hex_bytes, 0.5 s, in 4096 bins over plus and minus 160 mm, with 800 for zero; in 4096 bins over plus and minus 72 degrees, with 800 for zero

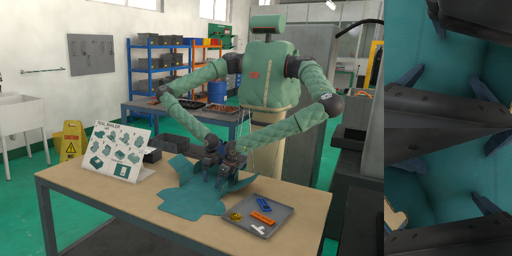R 119 728 1495, 2 100 1, -53 2 -85, 110. L 175 728 1425, -23 96 14, 52 0 86, 109. Base. Camera 745, 1 29 96, 100 -2 0

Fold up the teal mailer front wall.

7FB7FC8738078018010128068097F9800800800010800800800
